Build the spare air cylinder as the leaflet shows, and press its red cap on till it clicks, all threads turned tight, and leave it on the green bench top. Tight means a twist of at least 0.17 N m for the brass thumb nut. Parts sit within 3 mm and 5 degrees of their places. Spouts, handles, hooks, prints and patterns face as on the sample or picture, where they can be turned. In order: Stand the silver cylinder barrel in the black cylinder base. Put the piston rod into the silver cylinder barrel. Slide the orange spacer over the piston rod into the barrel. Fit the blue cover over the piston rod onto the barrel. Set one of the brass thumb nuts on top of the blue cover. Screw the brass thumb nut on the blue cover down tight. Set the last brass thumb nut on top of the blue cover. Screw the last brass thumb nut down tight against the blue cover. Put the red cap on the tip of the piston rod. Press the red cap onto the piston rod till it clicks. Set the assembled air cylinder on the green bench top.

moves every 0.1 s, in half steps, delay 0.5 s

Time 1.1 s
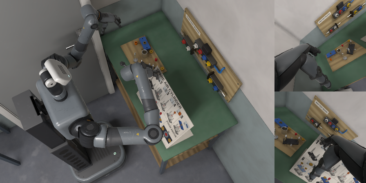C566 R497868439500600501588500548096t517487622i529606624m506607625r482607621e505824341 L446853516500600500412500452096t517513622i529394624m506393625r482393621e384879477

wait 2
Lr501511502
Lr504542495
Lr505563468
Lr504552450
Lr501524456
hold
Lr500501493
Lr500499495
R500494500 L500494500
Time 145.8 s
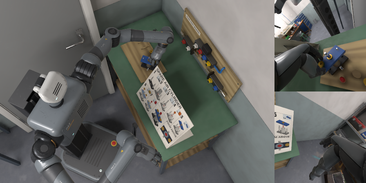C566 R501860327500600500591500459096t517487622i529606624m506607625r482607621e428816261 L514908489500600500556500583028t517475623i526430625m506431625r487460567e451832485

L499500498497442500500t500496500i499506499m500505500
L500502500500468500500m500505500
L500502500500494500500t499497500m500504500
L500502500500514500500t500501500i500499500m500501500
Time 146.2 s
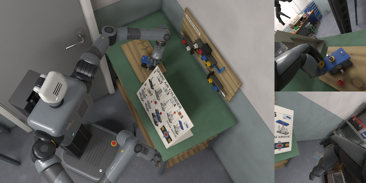C566 R501861327500600501591500459096t517487622i529606624m506607625r482607621e428816261 L514907489500600501526499596028t517475623i526430625m506431625r487460567e444830488

L502502499500544500500t501492498i500504499m500504498r500500498
L502502499500570500500t502485496i499507498m500507497r500500497
L502500499500580500500t501484496i499508498m500507497
L500500497500578500500t500488497i500506498m500504498e559502480
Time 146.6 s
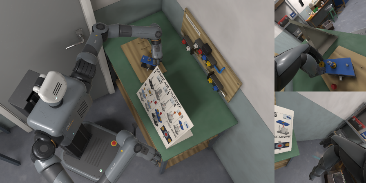C566 R500860327500600500591500459096t517487622i529606624m506607625r482607621e428816261 L513907488500600500483500599021t517473623i525435624m506435625r487460567e434829491

L499500498503560500500t498497499i500502499m500500499r500500501
L498500501503538500500t497502500i500501500m500498501
L500498500500510500500t497503500i500499500m500498501
L500498500500484500500t498503500i500499500m500497501r500500501
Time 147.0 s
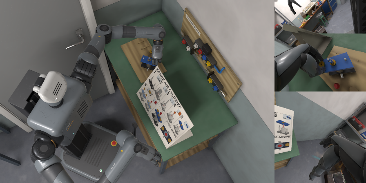C566 R500860327500600500591500459096t517487622i529606624m506607625r482607621e428816261 L513908488500600500513500599017t518471623i525436624m506438624r487460565e441831489

L498498501500454500500t499503500i500498500m500497500
L498496501500430500500t500502500
L498498501497420500500t500501500
L498500501497424500500t499498500i500502500m500502500r500500501
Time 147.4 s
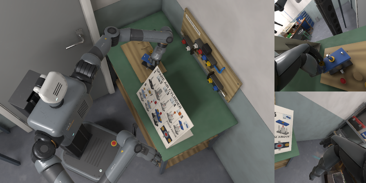C566 R501861327500600500591500459096t517487622i529606624m506607625r482607621e428816261 L514907488500600500554500584018t520471623i525434624m506438623r487460565e450831486

L498500501500444500500t499496500i500505500m500503500e451486513
L500500500500466500500
L502502499499484498500t500499500i500501500m500501500
L500502500t501491498i500505498m500505498r500500498
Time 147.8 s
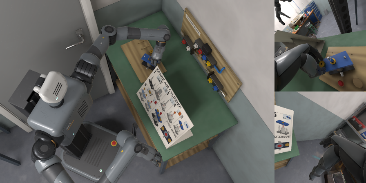C566 R501860327500600500591500459096t517487622i529606624m506607625r482607621e428816261 L514907488500600501526499597024t518474623i525432625m506434624r487460566e444830488

Lt502482494i499509497m500508496r500500497
Lt502479493i499510497m500509496
Lt501486496i499507498m500506498
Lt500496499i500502499m500502499r500500501
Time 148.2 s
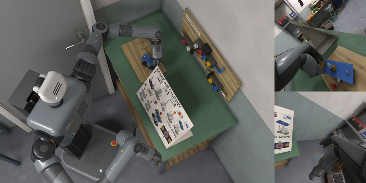C566 R500860327500600500591500459096t517487622i529606624m506607625r482607621e428816261 L513907488499600500483500599020t517471623i525435625m506436624r487460566e434828491

Lt500502500i500499500m500499500
Lt500503500i500499500m500498500
Lt500503500i500498500m500498500r500500501
Lm500498500
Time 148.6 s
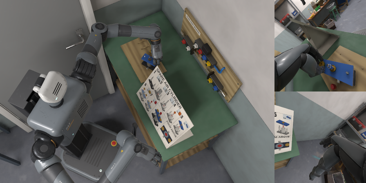C566 R500860327500600500591500459096t517487622i529606624m506607625r482607621e428816261 L513907488500600500481500598015t517468622i525436624m506438623r487460564e433828491

hold
L500498500i500499500m500497500
L501496502t500499501i500501500m500501501r500500501
Lt500497501i500504500m500503501
L500498500r500500501
Lt500499500i500499500m500501500
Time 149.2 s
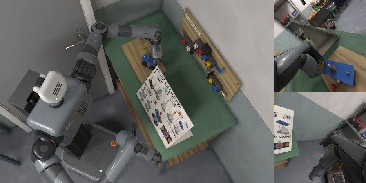C566 R501860327500600500591500459096t517487622i529606624m506607625r482607621e428816261 L513907488500600500481500598022t517472623i525433624m506435624r487460565e433828491

Lt501492498i500503499m500503498r500500499
Lt501487496i500506498m500505497r500500497
Lt501489497
Lt501493498i500505499m500503499r500500497
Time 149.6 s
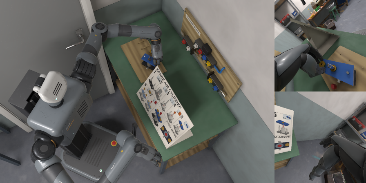C566 R501860327500600500591500459096t517487622i529606624m506607625r482607621e428816261 L514907488500600500482500598020t517471623i525434625m506436625r487460566e433828491

Lt501499500i500502500m500500501r500500497
hold
Lt500497499i500503499m500501500r500499499
Lt500495499i500504499
Lr500500501
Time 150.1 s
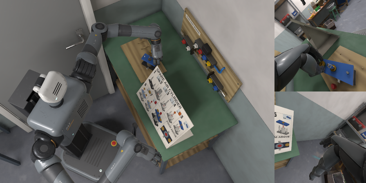C566 R501860327500600500591500459096t517487622i529606624m506607625r482607621e428816261 L514907488500600500481500598015t517468623i525435624m506438623r487460564e433828491

hold
L498508501
L498516501
L498522501
L497526502501502502500
L498524504501516502500t501492498m500502500
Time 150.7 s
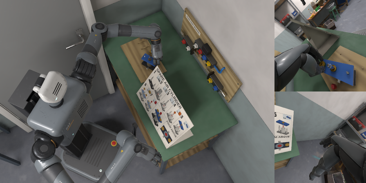C566 R501860327500600500591500459096t517487622i529606624m506607625r482607621e428816261 L514907488500600500481500598015t517469623i525435624m506438624r487459562e433828491

L498520504501534502500t501491498i500504499m500504499
L497522507501560502500t500490498i500505499
L497522507501582502500t500489497m500504499r500499499
L496524508501592502500t500489497i499507499m500504499e573514472
